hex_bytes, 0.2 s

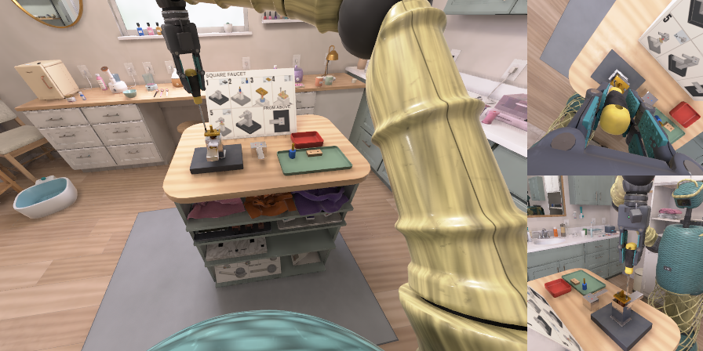R -222 163 629, 1 100 1, 85 -1 52, 31. Base. Camera 463, -1 65 76, 100 2 0

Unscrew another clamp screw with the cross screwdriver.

7F97FC7FF7FE8012B0FFF800800800
